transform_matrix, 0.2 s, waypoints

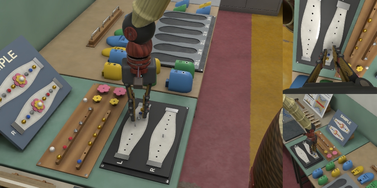R 532 -145 44, 1 0 -100, 96 26 1, 21. Camera 362 523 651, 19 -77 -62, -97 -23 0
matrix: -0.262 0.965 0.007 0.532 0.965 0.262 -0.001 -0.145 -0.002 0.006 -1.000 0.044; gripper: 0.021

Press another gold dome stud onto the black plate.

matrix: -0.259 0.966 0.008 0.549 0.966 0.259 -0.003 -0.134 -0.005 0.007 -1.000 0.067
